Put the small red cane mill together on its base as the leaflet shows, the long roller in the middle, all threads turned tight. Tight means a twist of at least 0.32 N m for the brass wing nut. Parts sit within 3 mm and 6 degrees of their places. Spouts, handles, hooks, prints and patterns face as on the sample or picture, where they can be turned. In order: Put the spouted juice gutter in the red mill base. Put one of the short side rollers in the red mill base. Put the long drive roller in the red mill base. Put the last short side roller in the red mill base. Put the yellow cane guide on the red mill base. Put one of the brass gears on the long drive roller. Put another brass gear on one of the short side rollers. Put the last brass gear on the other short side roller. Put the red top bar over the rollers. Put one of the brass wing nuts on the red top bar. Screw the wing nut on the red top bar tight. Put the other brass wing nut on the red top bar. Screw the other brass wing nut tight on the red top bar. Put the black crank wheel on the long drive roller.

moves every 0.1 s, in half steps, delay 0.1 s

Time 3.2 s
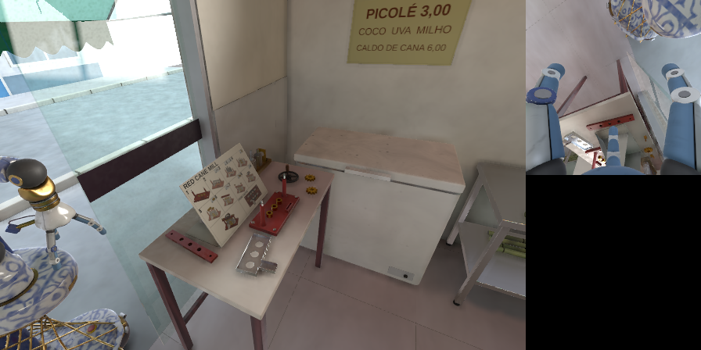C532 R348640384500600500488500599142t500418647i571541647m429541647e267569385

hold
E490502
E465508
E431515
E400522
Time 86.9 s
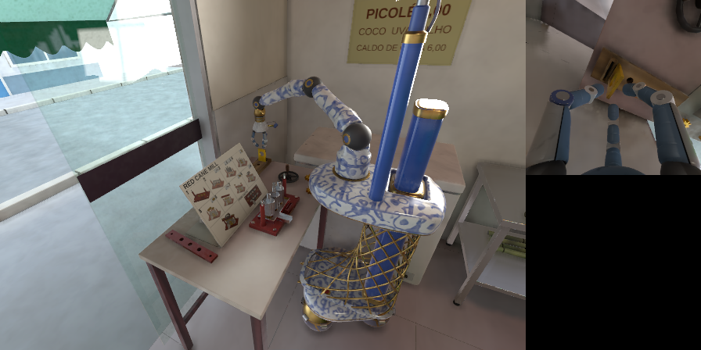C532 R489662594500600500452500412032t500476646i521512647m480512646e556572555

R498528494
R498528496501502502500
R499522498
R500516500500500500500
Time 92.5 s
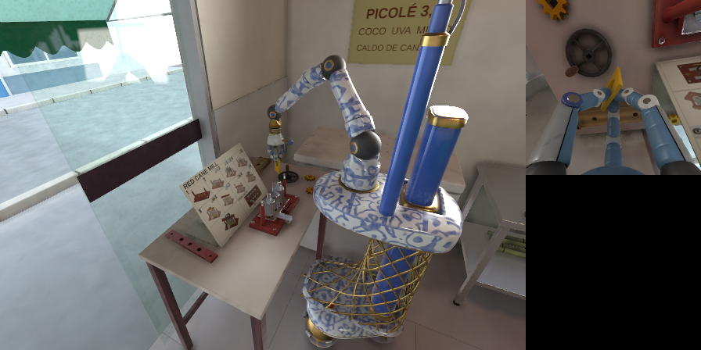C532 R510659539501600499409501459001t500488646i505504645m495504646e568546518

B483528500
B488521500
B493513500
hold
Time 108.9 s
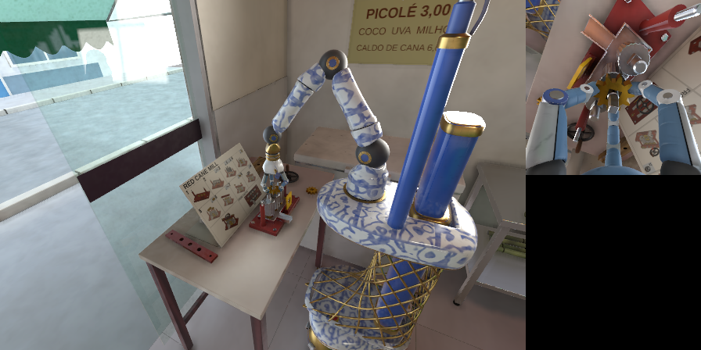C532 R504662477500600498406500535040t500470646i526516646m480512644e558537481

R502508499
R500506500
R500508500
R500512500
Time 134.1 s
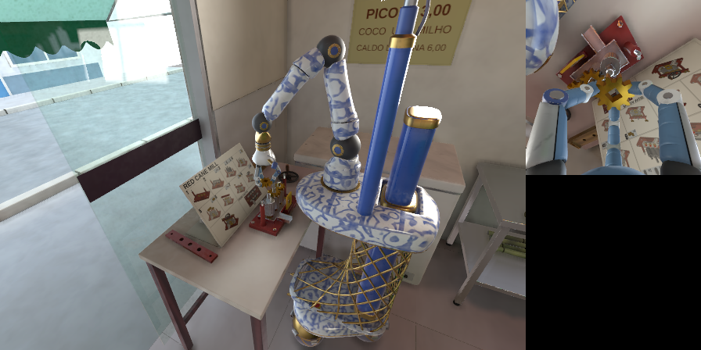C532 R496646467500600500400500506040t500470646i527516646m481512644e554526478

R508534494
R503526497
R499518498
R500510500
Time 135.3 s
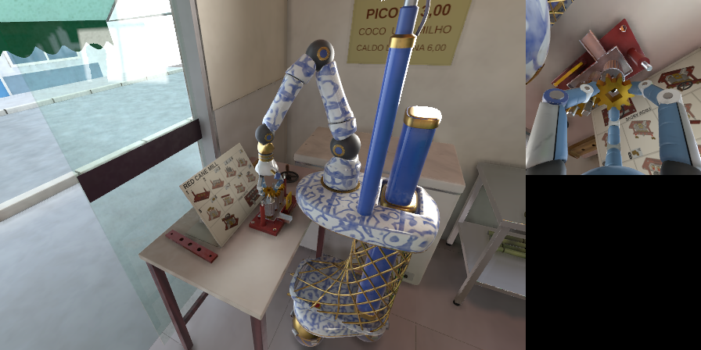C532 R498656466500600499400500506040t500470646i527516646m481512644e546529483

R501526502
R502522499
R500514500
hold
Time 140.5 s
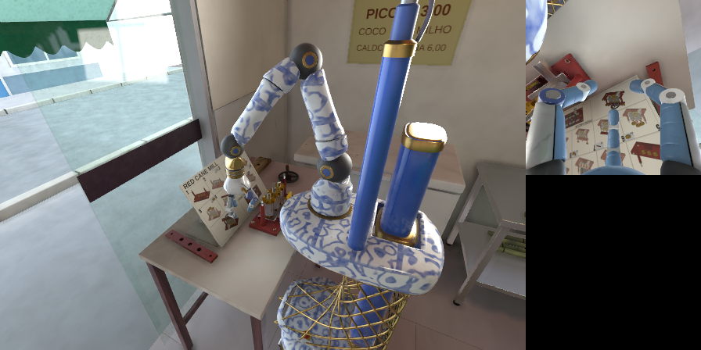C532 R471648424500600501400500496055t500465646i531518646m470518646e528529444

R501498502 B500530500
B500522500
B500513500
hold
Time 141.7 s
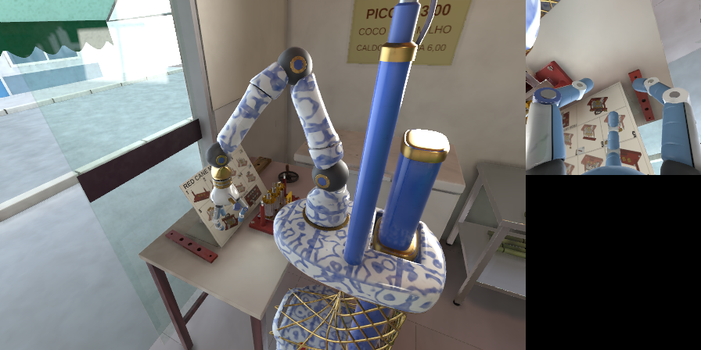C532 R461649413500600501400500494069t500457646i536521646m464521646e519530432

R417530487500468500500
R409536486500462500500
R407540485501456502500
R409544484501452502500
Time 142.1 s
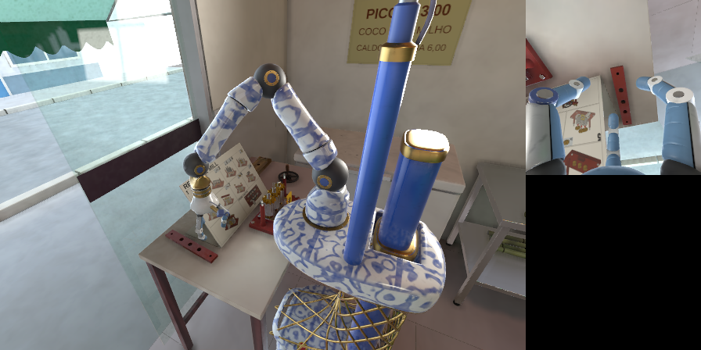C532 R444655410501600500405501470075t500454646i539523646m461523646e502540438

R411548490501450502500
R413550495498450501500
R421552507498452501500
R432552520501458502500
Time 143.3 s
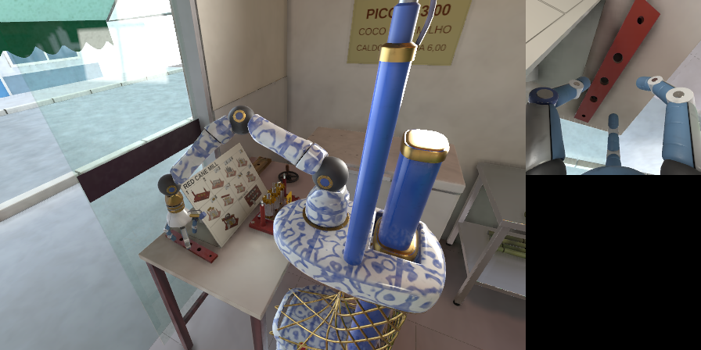C532 R416680423500600500446500416075t500454646i539523646m461523646e478572450

R502506504
hold
hold
hold
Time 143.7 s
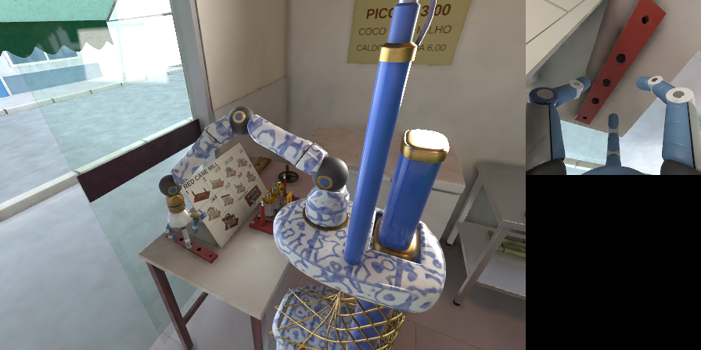C532 R416681424500600500446500416075t500454646i539523646m461523646e478573451

hold
R498510501
R496524502
R496534502500502500500
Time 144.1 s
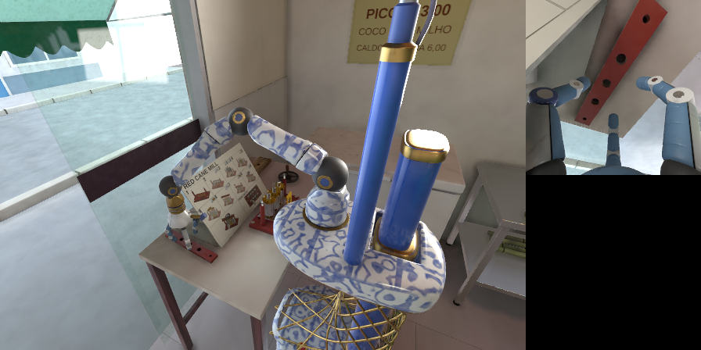C532 R416682424500600500446500416075t500454646i539523646m461523646e478573451

R498538501
R500534500
R500530500
R500522500
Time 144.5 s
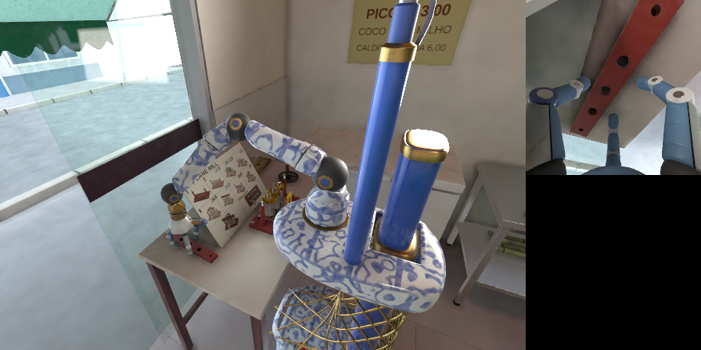C532 R415690424501600500445500416075t500454646i539523646m461523646e475578450

R500514500
hold
R500502500
hold
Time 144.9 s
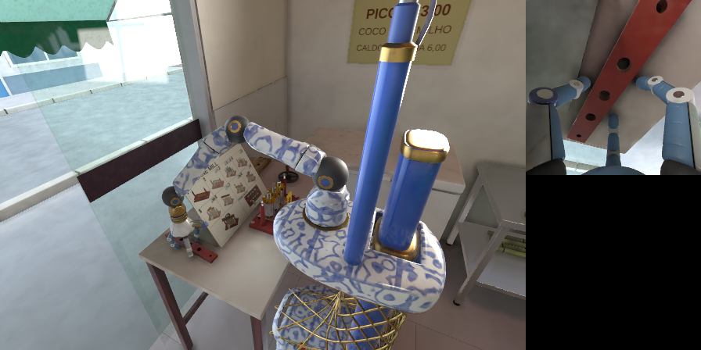C532 R415693424500600500445500416075t500454646i539523646m461523646e474580450

hold
Ri501501501m499500501
hold
hold
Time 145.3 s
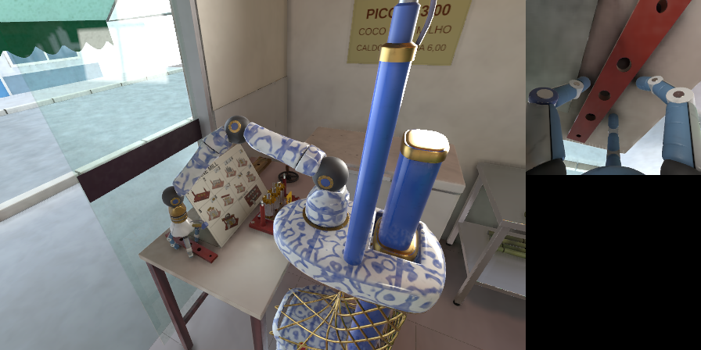C532 R415693424500600500445500416075t500454646i539523646m461523646e474580450

Rt500506500i495498500m504497500
Rt500511500i491495500m509495500
R501504502t500512500i489494500m510494500
Ri490494500m511494500
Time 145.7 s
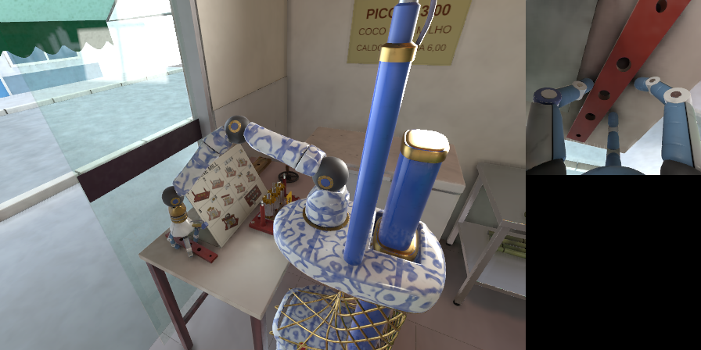C532 R415692424500600500445500416065t500460647i535520647m465520647e474580450

Rt500498500i489494500m511494500
Rt500503499i498499499m502499499
Rt500511497i491495496m509495496
Rt500522494i482489491m518489491
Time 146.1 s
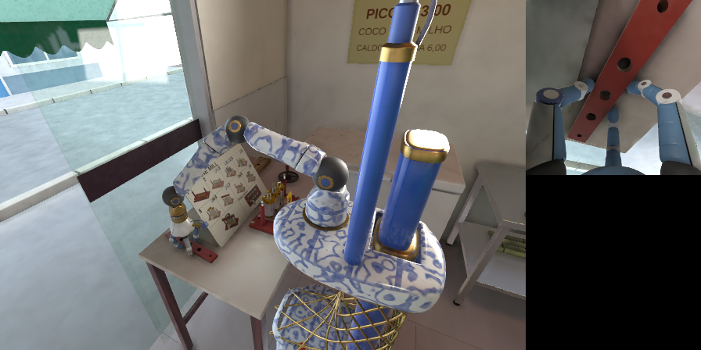C532 R415693424500600500445500416051t500461647i527516646m473515646e475580450

Rt500527491i475485487m525485487
Ri478486489
Rt500528490i479485489m522484488
Rt500527490m520484488
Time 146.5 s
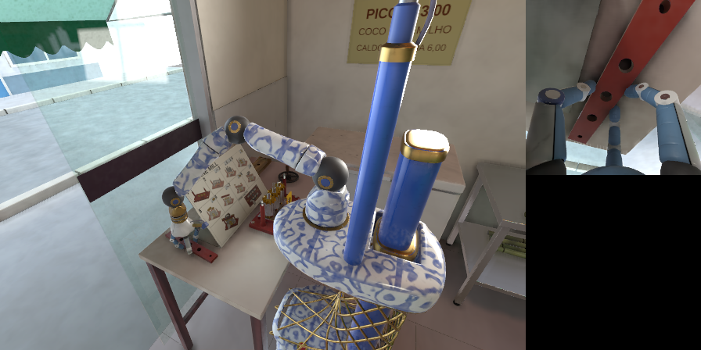C532 R415693424501600501445501416041t500464646i520515644m480515644e474580450

R498502496i481484489
Rm519483488
R498504496
hold
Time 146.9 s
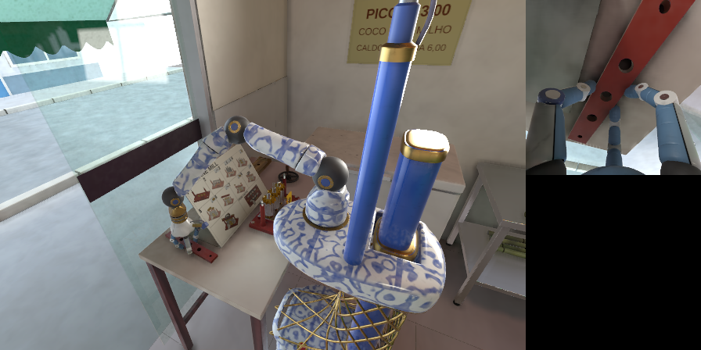C532 R415693424501600501445501416041t500464646i520514644m480514644e474580449

Ri482483489m518483488
R498506496
hold
hold
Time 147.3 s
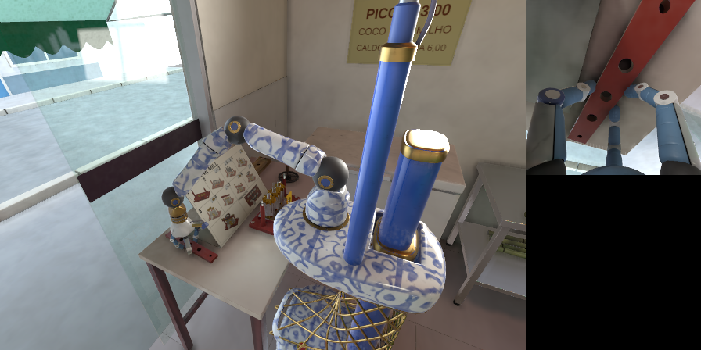C532 R415693424501600501445501416041t500464646i520514644m480514644e474580449

R499502498i483482489m518482489
R499500498
R498496496
R498490496
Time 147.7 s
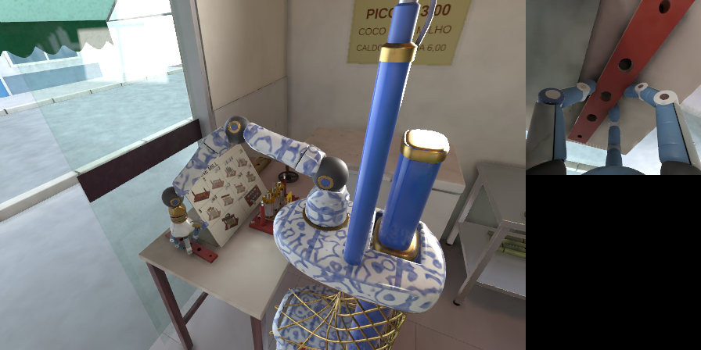C532 R415693424501600501445501416041t500464646i520514644m480514644e474580449

R500478494
R501464487i484482489m517481488
R506448467501504502500
R507430445501510502500
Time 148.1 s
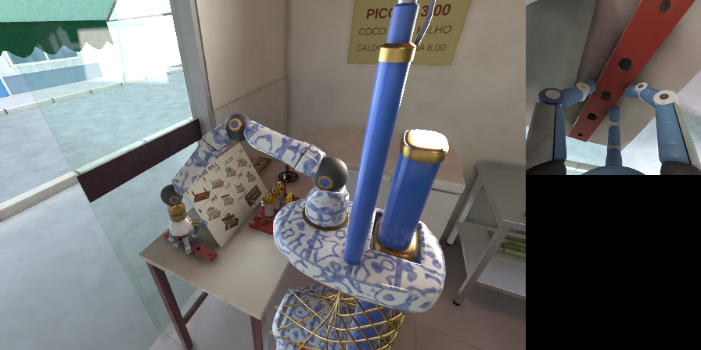C532 R415689422500600500445500417041t500464647i520514644m480514645e475578449

R512424430500514500500e509454470
R518422423500518500500
R525420426500522500500
R533416430500524500500t500528489i485482490m516481488
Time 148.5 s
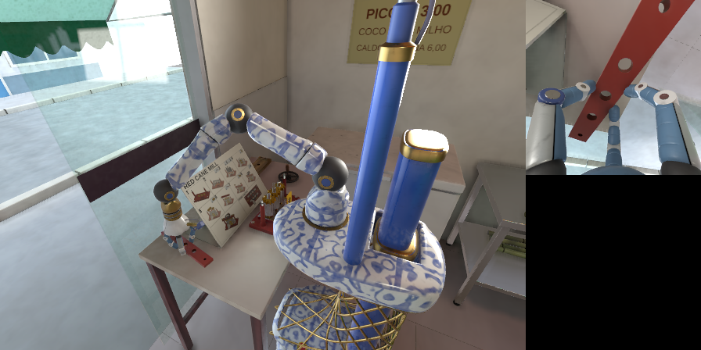C532 R418674407499600500435499424041t500464647i521514644m480514645e477568443

R542416441500524500500
R549414451500526500500
R559416469499528498500
R568420487499530498500
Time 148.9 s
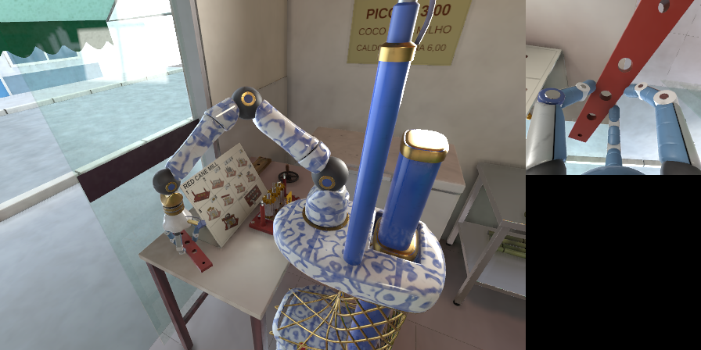C532 R428657395499600500422499438041t500464647i521514644m479514645e485554436

R576428511501532497500
R580436531502532499500i486482490m515480489
R581446548500532500500
R580456562499534498500e595448504
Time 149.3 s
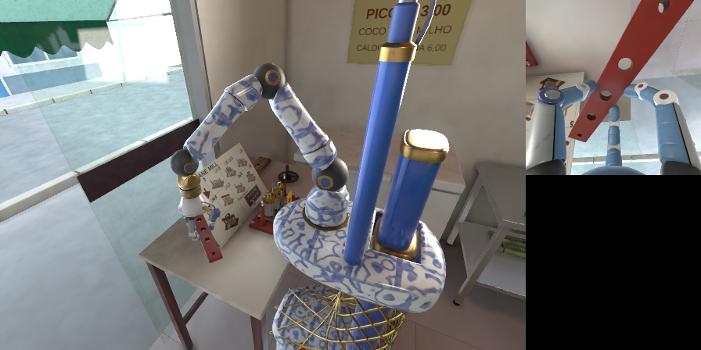C532 R444644398498600500410498457041t500464647i521513644m479513645e501539434

R578466571501534497500e590458497
R574474577501534497500e590462482
R572478583499534498500t500528490i479486488m522486487e587468465
R570482583499534498500e578476454
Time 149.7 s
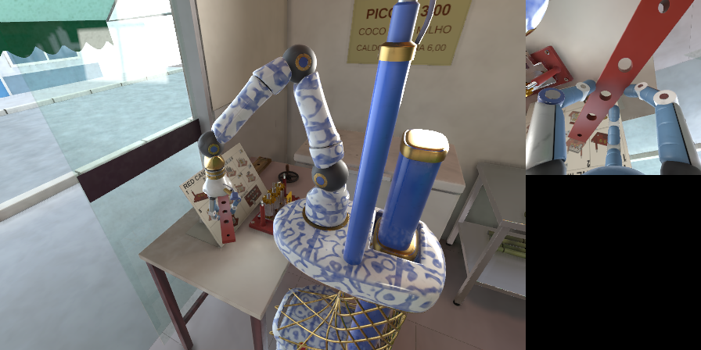C532 R460638413498600500402498482041t500464647i521513644m479513645e522528432

R566488585501534497500e563484450
R565490588501534497500e549490447
R563492588499532498500i480484487m520483486e537496454
R562496591500530500500m521484487e525498468
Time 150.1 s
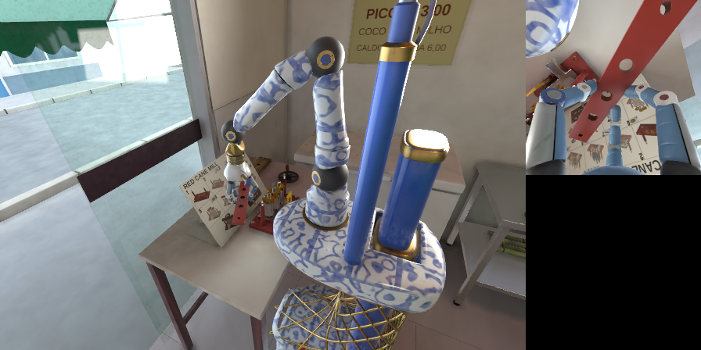C532 R474637432499600500400499507040t500465647i520515644m481515645e537524422

R559498588502528499500e517500484
R560502592501530497500e506500498
R558506593501528497500e501500513
R556508592502524499500e498502527
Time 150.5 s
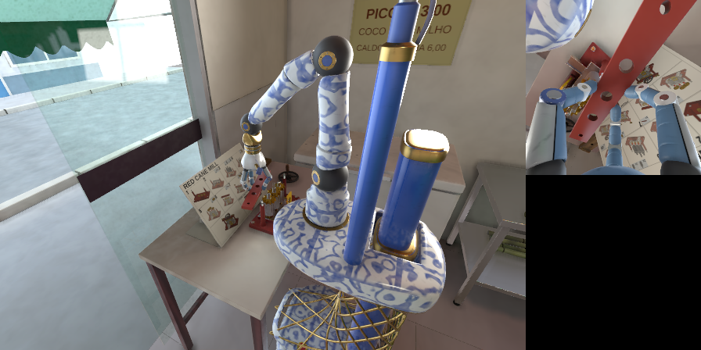C532 R487638451498600499404499528040t500465647i519515644m481515645e541524418

R555512590502522499500e498504538
R553514584504518498500e501506543
R541514567503514497500e499506544
R533514558502512499500e501508543
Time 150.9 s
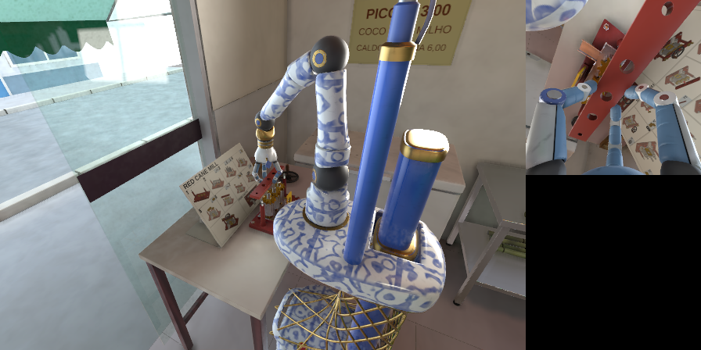C532 R497642469498600500409499542039t500465647i519515644m482515644e541524426

R523514540e499508533
R515512524502502499500e497506523
R507508512e496506517
R504506505e498506512
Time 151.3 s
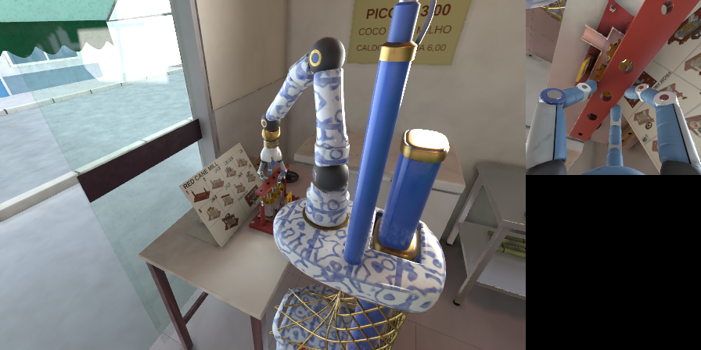C532 R502647476498600500411498546039t500465647i519515644m482515644e541525434

R503500503e498504505
Re497502499
hold
hold
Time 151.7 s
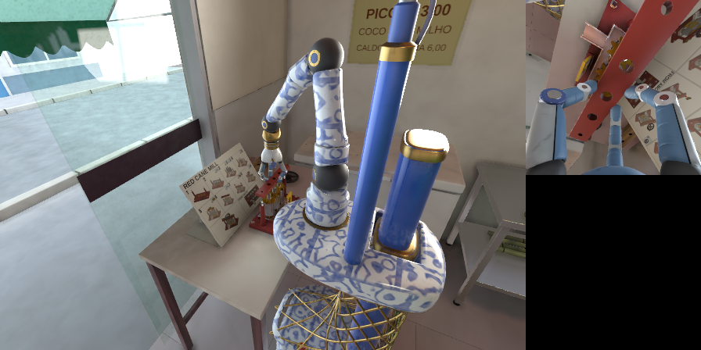C532 R502648477498600500411498546039t500465647i519515644m482515644e541526436

hold
hold
R497500497501500493500
R493508494502498488500
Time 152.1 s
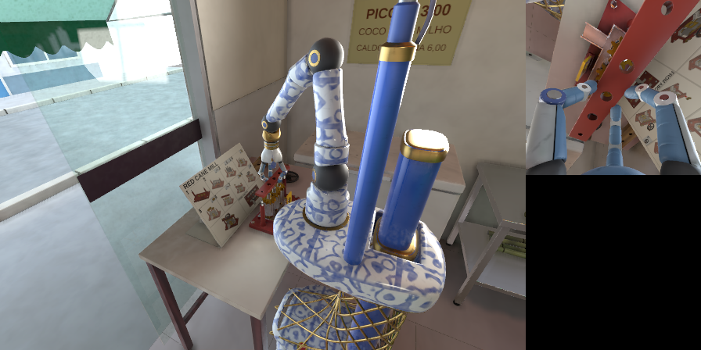C532 R502648477499600501411499546039t500465647i519515644m482515644e541526436

R494514496
R497514499i481483488m518484488
R501510497
R499506498501500497500
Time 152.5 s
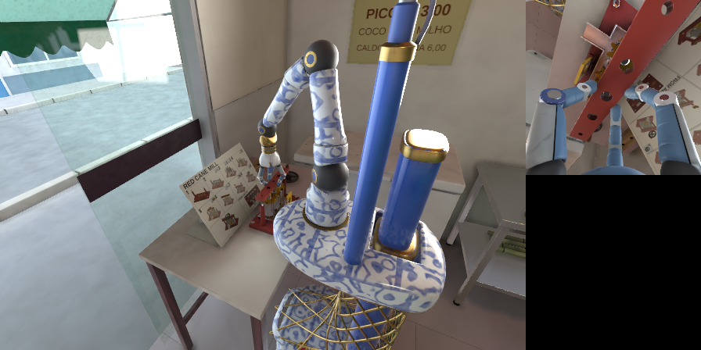C532 R501652476503600501411502545039t500465647i519515644m482515644e539527440

hold
hold
R502492499500500500500
hold
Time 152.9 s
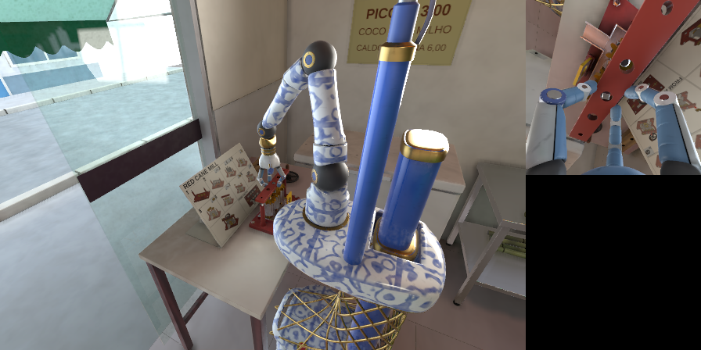C532 R501654476504600501411503545039t500465647i519515644m482515644e538527442

hold
R502498499
R502502499498500501500
R502506499
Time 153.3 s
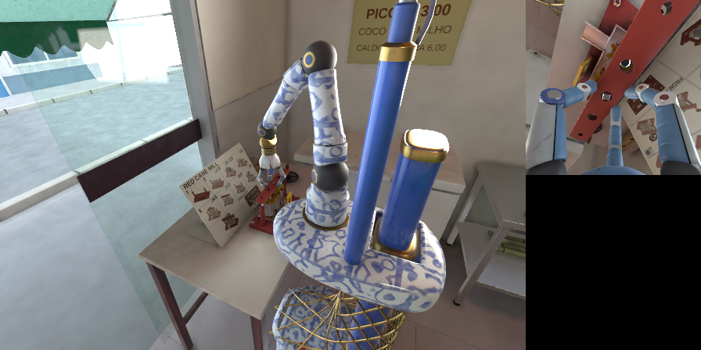C532 R502654476504600501411503545039t500465647i519515644m482515644e538527442

R500508500
R499510498
R499512498
R500512500
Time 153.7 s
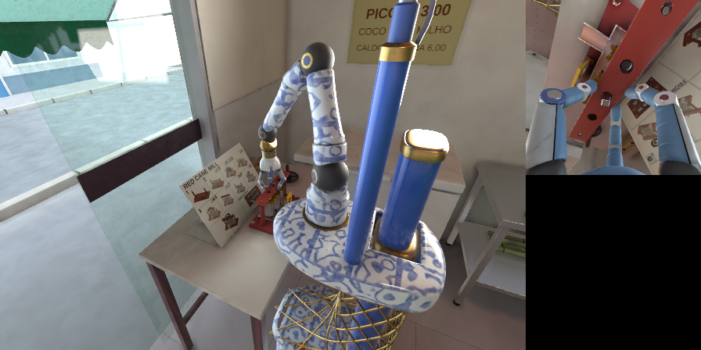C532 R501658476503600501411502545039t500465647i519515644m482515644e537529445

R500512500
R500510500
R500506500
hold
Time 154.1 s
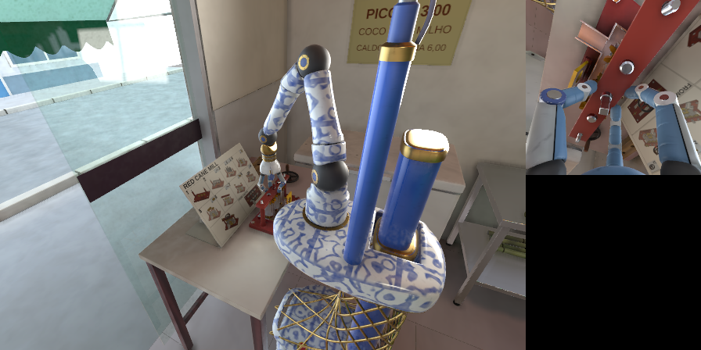C532 R501661476503600501411502545039t500465647i519515644m482515644e535530449

R502496499
hold
hold
hold
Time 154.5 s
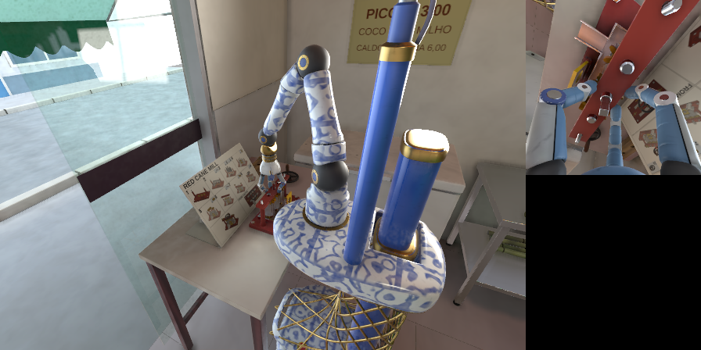C532 R501661476503600501411502545039t500466647i519515644m482515644e535530449

R500502500t500514496i490491495m510491495
R500500500t500501500i499500500m501500500
R500498500t500499500i501500500m499500500
R500496500t500499500i501500500m499501500
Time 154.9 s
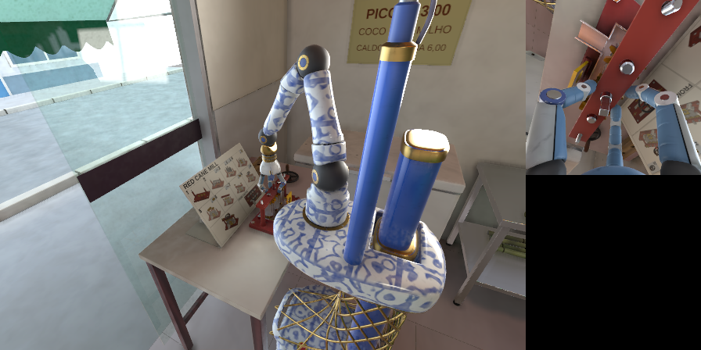C532 R501661476503600501411503545042t500464647i520516645m481516645e535530449

R500490500t500499500i502500500m498500500
R502484499t500498500i502501500m498501500
R501482497t500492499i512505501m487505501
R499486498t500491499i515505501m484506501
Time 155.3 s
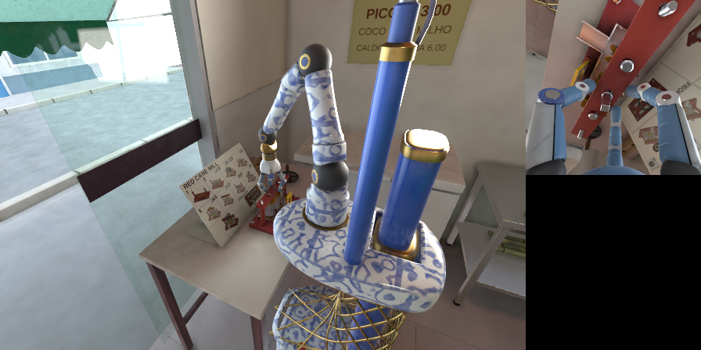C532 R502659476503600501411503545047t500462647i522517645m479517645e536530447

Rt500495499i513504501m486504501
Rt500500501i508502501m492502501
Rt500502501m496501501
Rt500501500m498500500
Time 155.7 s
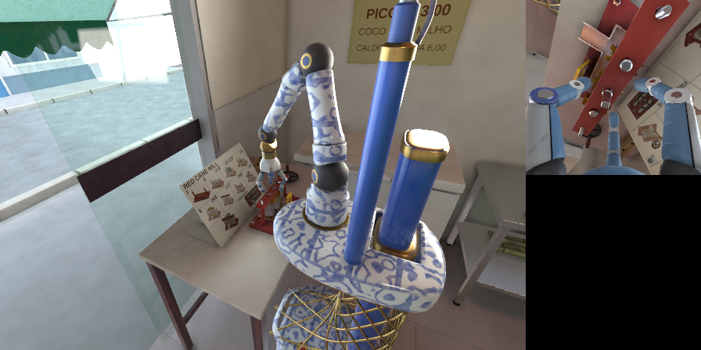C532 R502658476503600501411503545070t500455647i536522646m464522646e536529446

R500496500t500503499i498498500m502498500
R498486501t500508500i493495500m508495500
R496470500t500512500i490494500m510494500
R483446496500504500500t500512500i490494500m510494500
